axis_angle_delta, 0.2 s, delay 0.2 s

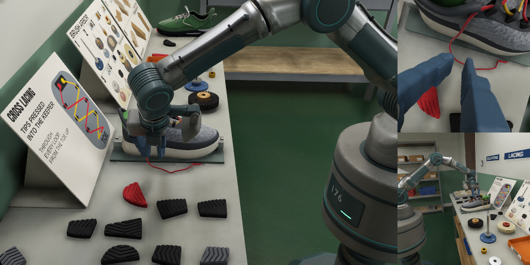R 659 -144 922, -13 -38 -91, -94 34 -1, 18. Base. Camera 849 650 1502, -29 -79 -54, -94 34 2

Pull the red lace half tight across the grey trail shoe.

position: 0.3 -0.4 -0.5; rotation: 0.12 -0.98 -0.15 3.3; gripper: 1.4
